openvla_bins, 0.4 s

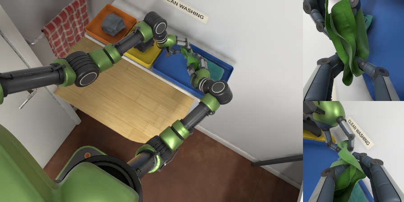R 197 -199 979, -10 -87 48, 72 -40 -57, 0, tips 0 -8 146, 12 5 148, -12 6 148. L 166 -246 1027, 85 20 50, -53 31 79, 1, tips 0 7 142, 12 -13 146, -12 -9 144. Base. Camera 1284, 11 -36 -93

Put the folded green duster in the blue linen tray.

128 128 128 128 128 128 0 128 128 128 128 128 128 128 128 128 129 126 126 128 128 128 3 128 137 132 128 120 131 128 121 131 128 128 128
